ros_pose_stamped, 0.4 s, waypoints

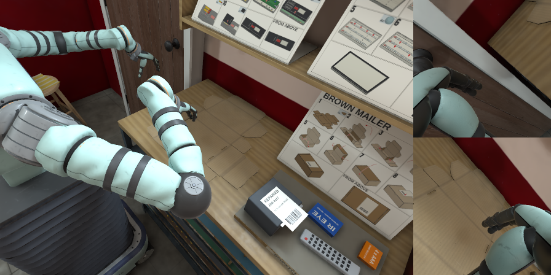R 411 -222 1000, 0 0 -100, 100 0 0, 81, tips 13 -10 103, 18 89 104, 3 90 105. L 541 155 972, 0 0 -100, -100 0 0, 81, tips 13 10 103, 18 -89 104, 3 -90 105. Base. Camera 46 -661 1536, 52 45 -72, 71 -70 7
right_pose: {position: {x: 0.4115, y: -0.2219, z: 0.9997}, orientation: {x: -0.707, y: -0.707, z: 0.001, w: 0.001}}
right_gripper: {position: 0.0806}
right_thumb: {thumb_x: 0.0127, thumb_y: -0.0104, thumb_z: 0.1033}
right_index: {index_x: 0.0178, index_y: 0.0890, index_z: 0.1043}
right_middle: {middle_x: 0.0034, middle_y: 0.0896, middle_z: 0.1053}
left_pose: {position: {x: 0.5410, y: 0.1552, z: 0.9724}, orientation: {x: 0.707, y: -0.707, z: -0.002, w: 0.001}}
left_gripper: {position: 0.0806}
left_thumb: {thumb_x: 0.0127, thumb_y: 0.0103, thumb_z: 0.1033}
left_index: {index_x: 0.0178, index_y: -0.0890, index_z: 0.1043}
left_middle: {middle_x: 0.0034, middle_y: -0.0895, middle_z: 0.1053}
base: {forward: 0.0000, left: 0.0000, turn_left: 0.000}

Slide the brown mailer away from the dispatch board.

right_pose: {position: {x: 0.4519, y: -0.2663, z: 0.9828}, orientation: {x: -0.686, y: -0.727, z: 0.033, w: 0.009}}
right_gripper: {position: 0.0727}
right_thumb: {thumb_x: 0.0127, thumb_y: -0.0012, thumb_z: 0.1043}
right_index: {index_x: 0.0178, index_y: 0.0799, index_z: 0.1053}
right_middle: {middle_x: 0.0034, middle_y: 0.0795, middle_z: 0.1053}
left_pose: {position: {x: 0.5505, y: 0.1201, z: 0.9619}, orientation: {x: 0.686, y: -0.727, z: -0.031, w: 0.005}}
left_gripper: {position: 0.0726}
left_thumb: {thumb_x: 0.0127, thumb_y: 0.0012, thumb_z: 0.1044}
left_index: {index_x: 0.0178, index_y: -0.0799, index_z: 0.1053}
left_middle: {middle_x: 0.0034, middle_y: -0.0794, middle_z: 0.1053}
